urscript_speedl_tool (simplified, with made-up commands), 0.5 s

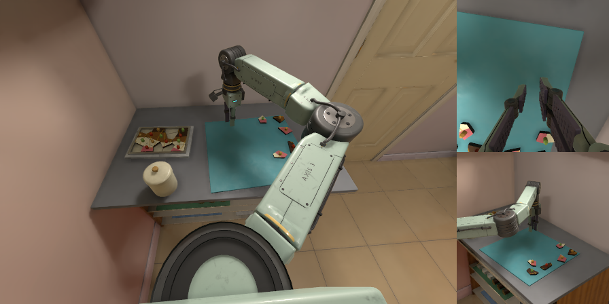R 11 462 560, -1 100 -1, -28 0 96, 22. Base. Camera 542, 0 77 64, 100 0 0

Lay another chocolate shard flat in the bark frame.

speedl(in_tool([-0.262, 0.051, 0.015, -0.01, -0.01, 0.00]), a=5)
rq_move(208)
set_base([0.000, 0.000, 0.000])
